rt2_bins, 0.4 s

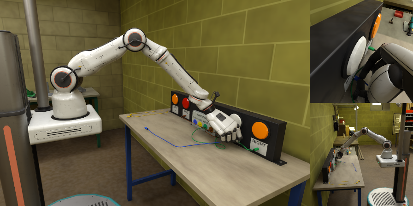R 793 -325 23, 42 10 -90, 11 -99 -6, 0, tips 26 53 154, 26 78 157, 9 64 89, -15 62 79, -32 60 72. Base. Camera 23 -972 452, 44 87 -24, 89 -45 1

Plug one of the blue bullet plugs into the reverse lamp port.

0 134 130 128 127 126 128 254 128 130 127 128 127 127 128 128 128 128 128 128 128 128 128 128 128 128
